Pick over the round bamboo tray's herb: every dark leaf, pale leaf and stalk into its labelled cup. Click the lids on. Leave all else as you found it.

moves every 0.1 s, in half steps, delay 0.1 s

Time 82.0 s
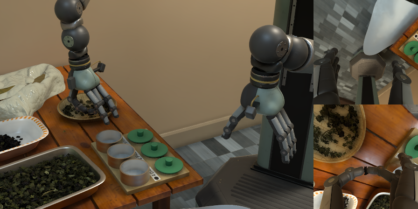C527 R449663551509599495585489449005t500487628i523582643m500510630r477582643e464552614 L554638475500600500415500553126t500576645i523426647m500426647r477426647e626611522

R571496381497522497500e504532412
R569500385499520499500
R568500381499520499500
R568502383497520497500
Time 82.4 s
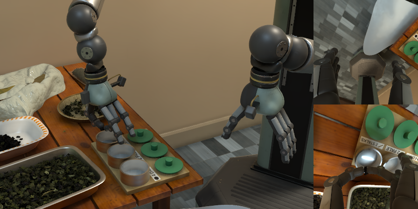C527 R464662525510599492576487436005t500487628i523582643m500510630r477582643e465559597 L554638475500600500415500553126t500576645i523426647m500426647r477426647e626611522

R569504382496520499500
R568510386497520500500
R558512402499518499500
R545512426499514499500
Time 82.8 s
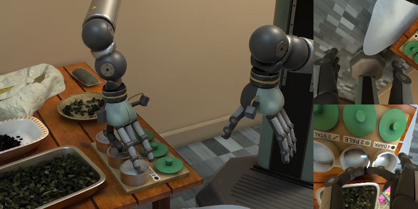C527 R478664500510599489565485426005t500487628i523582643m500510630r477582643e472566577 L554637475500600500415500553126t500576645i523426647m500426647r477426647e626611522

R524508462
hold
R501498501499500501500
hold
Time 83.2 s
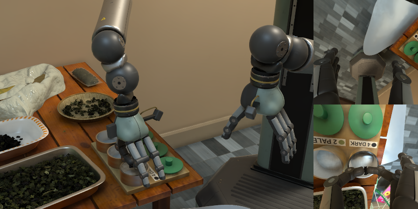C527 R484666490510599488560485422005t500487628i523582643m500510630r477582643e476568568 L554638475500600500415500553126t500576645i523426647m500426647r477426647e626611522

hold
Rt500502499m500497499
Rt500501500m500499500
Rt500499500m500501500
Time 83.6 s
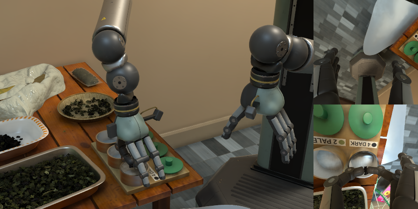C527 R484666490510599488560484422005t500487628i523582643m500510630r477582643e476568568 L554638475500600500415500553126t500576645i523426647m500426647r477426647e626611522

hold
Rt500498500m500502500
R500496506t500497500i500505498m500503500r500505498
R488492531500504500500t500495500i500511494m500505500r500511494
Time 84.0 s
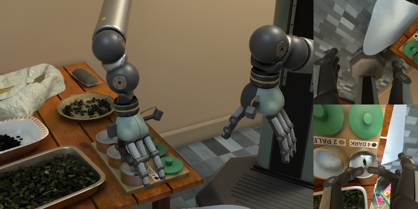C527 R484666490510599488560484422007t500486628i523582643m500511630r477582643e476569568 L554638475500600500415500553126t500576645i523426647m500426647r477426647e626611522

R474486562501508501500i500513492r500513492
R461484589501512501500i500513491r500513491
R455486603501516501500i500510492r500510492
R454492607501516501500i500507494m500501500r500507494
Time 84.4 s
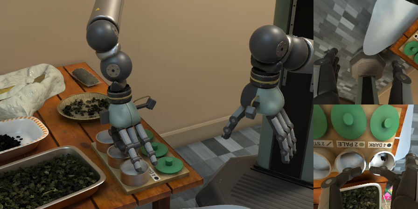C527 R478663505508599488555486418016t500482628i523597634m500516630r477597634e471567580 L554637475500600500415500553126t500576645i523426647m500426647r477426647e626611522

R454494610503516500500r500504496e476470593
R453496613503514500500r500503498
R451496613504514501500t500500501i500502499
R453496610503516500500
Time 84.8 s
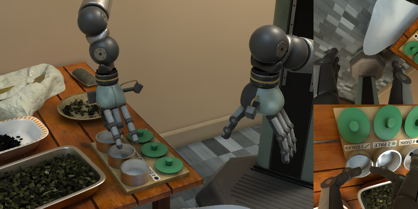C527 R467663528506599489545487412017t500482628i523602630m500516630r477603629e466561601 L554638475500600500415500553126t500576645i523426647m500426647r477426647e626611522

R454496607501516501500
R453500610503516503500
R452502611503516500500
R454506607503514500500
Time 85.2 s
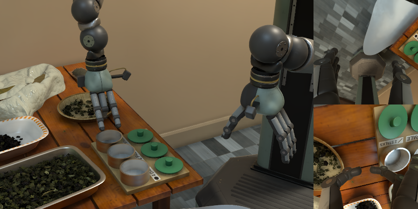C527 R456663552504599490534489407017t500482629i523603629m500516630r477603629e465553620 L554637475500600500415500553126t500576645i523426647m500426647r477426647e626611522

R452508606501514501500
R464506586501512501500
R472502563501510501500
R485502534
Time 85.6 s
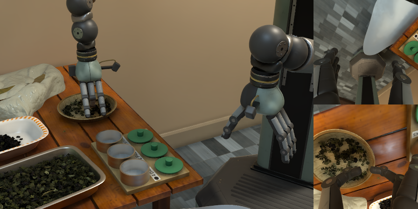C527 R447665572502600491525491404017t500482629i523603629m500516630r477603629e467545631 L554637475500600500415500553126t500576645i523426647m500426647r477426647e626611522

hold
R503498500
hold
hold
hold
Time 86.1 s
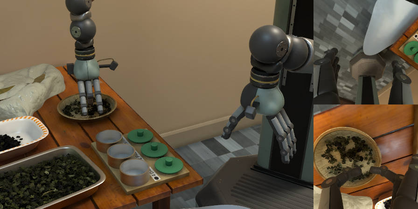C527 R445665575502600491523491403017t500482629i523603629m500516630r477603629e467543633 L554638475500600500415500553126t500576645i523426647m500426647r477426647e626611522

hold
hold
hold
hold
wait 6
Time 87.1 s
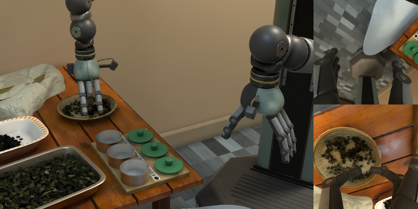C527 R445665575502600491523491403017t500482629i523603629m500516630r477603629e467543633 L554638475500600500415500553126t500576645i523426647m500426647r477426647e626611522

R500502503503486500500t500502500m500499501
R496510504506472500500t500502499m500498499
R493518504507464501500t500505498i500497502m500493497r500498502
R491524506507464504500t500500499i500499500m500499500r500500499
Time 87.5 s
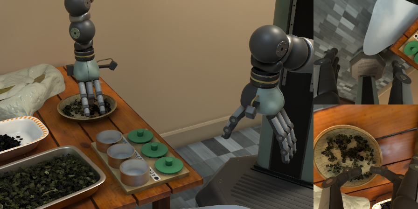C527 R445666576503600493533493406016t500483629i523603629m500516631r477603629e467545632 L554637475500600500415500553126t500576645i523426647m500426647r477426647e626611522

R496534504504476504500t500503498i500498502m500495498r500499501
R499540504501490501500t500499501i500502498m500502502r500501499
R503530503t500500501r500503497
R507514501r500502498
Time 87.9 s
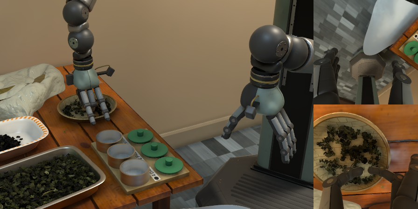C527 R443674577502600497550496413009t500485628i523602630m500512629r477600631e467550628 L554637475500600500415500553126t500576645i523426647m500426647r477426647e626611522

R508506503i500503497r500502498
R508506503i500504496r500503497
R508506503i500504496
R508506503i500504496
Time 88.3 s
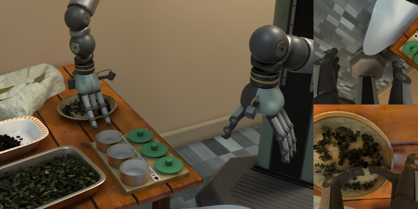C527 R444677577502600497550496413012t500484629i523599632m500514631r477600631e467552627 L554637475500600500415500553126t500576645i523426647m500426647r477426647e626611522

R508504503i500504496
R507504501i500504496
hold
Rt500499501
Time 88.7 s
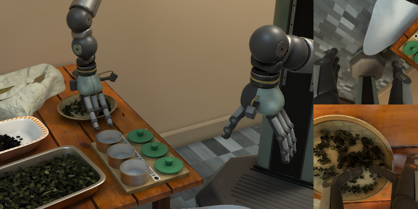C527 R446678577502600497550496413011t500485628i523599632m500514631r477600631e468552627 L554638475500600500415500553126t500576645i523426647m500426647r477426647e626611522

hold
Ri500504496
hold
Rt500498502
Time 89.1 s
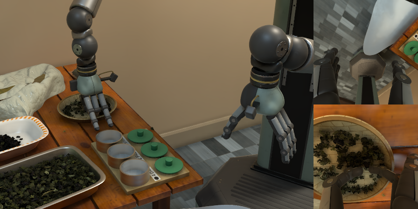C527 R446678577502600497550497413011t500485628i523599633m500514630r477600631e468552627 L554638475500600500415500553126t500576645i523426647m500426647r477426647e626611522

Ri500504496
hold
hold
Ri500504496
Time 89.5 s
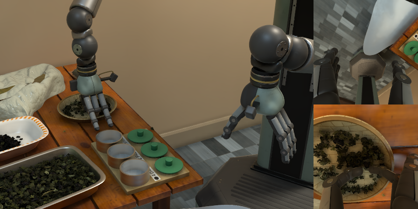C527 R446678577502600497550497413012t500485628i523598633m500514630r477601631e468552627 L554638475500600500415500553126t500576645i523426647m500426647r477426647e626611522

hold
hold
Rt500497503
Ri500504496
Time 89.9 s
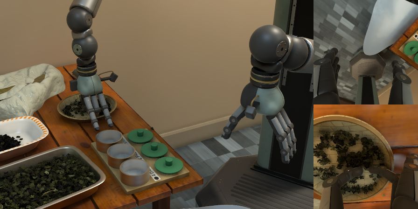C527 R446678577502600497550497413012t500485628i523598633m500514630r477601631e468552627 L554638475500600500415500553126t500576645i523426647m500426647r477426647e626611522

hold
R503502503
hold
Ri500504496
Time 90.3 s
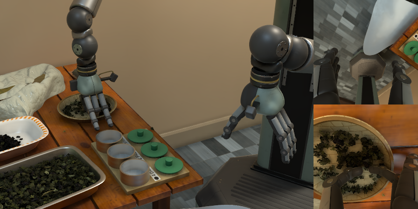C527 R446678577502600497550497413012t500484629i523598633m500514631r477601631e467552627 L554638475500600500415500553126t500576645i523426647m500426647r477426647e626611522

hold
Rt500497503
hold
Ri500504496
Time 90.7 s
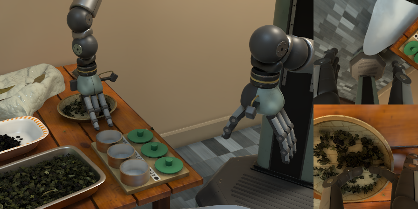C527 R446678577502600497550497413012t500484629i523598633m500514631r477601631e468552627 L554638475500600500415500553126t500576645i523426647m500426647r477426647e626611522

hold
hold
hold
hold
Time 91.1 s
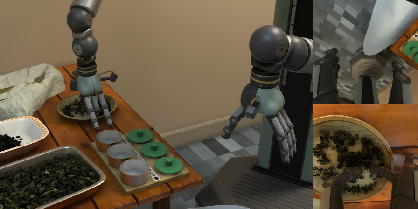C527 R446678577502600497550497413012t500484629i523597634m500514631r477601631e467552627 L554638475500600500415500553126t500576645i523426647m500426647r477426647e626611522

Ri500504496
Rt500496503
hold
hold
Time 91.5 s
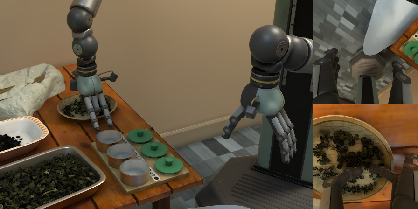C527 R446678577502600497550497413012t500484629i523597634m500514631r477601631e467552627 L554638475500600500415500553126t500576645i523426647m500426647r477426647e626611522

Ri500504497
hold
hold
Ri500504496
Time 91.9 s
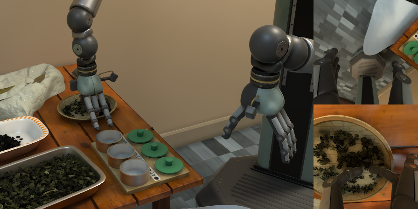C527 R446678577502600497550497413012t500484629i523598633m500514631r477601631e467552627 L554638475500600500415500553126t500576645i523426647m500426647r477426647e626611522

hold
Ri500504497
hold
hold
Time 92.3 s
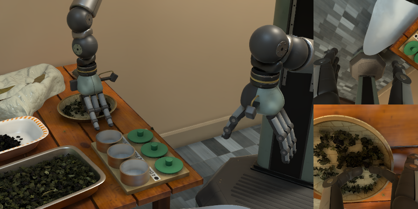C527 R446678577502600497550497413012t500484629i523599632m500514631r477601631e467552627 L554638475500600500415500553126t500576645i523426647m500426647r477426647e626611522

hold
hold
hold
hold
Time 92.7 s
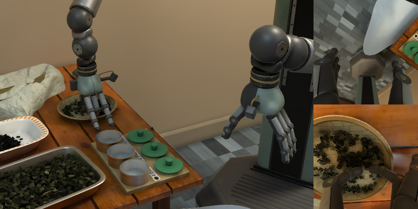C527 R446678577502600497550497413012t500484629i523603629m500514631r477601631e467552627 L554637475500600500415500553126t500576645i523426647m500426647r477426647e626611522

hold
hold
Rt500495503
R503492503t500494503m500501500
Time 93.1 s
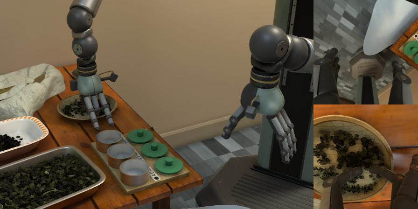C527 R446678577502600497550497413012t500484629i523603629m500514631r477601631e467552627 L554638475500600500415500553126t500576645i523426647m500426647r477426647e626611522

R504462504
R507440504499492499500
R515452507494468497500t500501499m500501500
R521486507492452494500t500503498
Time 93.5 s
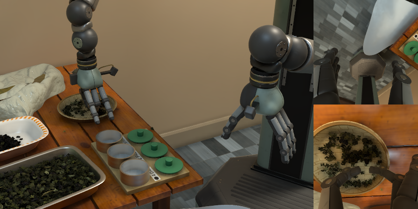C527 R446671578502600497552496414018t500479631i523603629m500515631r477601631e467547630 L554637475500600500415500553126t500576645i523426647m500426647r477426647e626611522

R517522509494464494500
R508540506497484497500
R506532500500494500500
R501514496t500501499
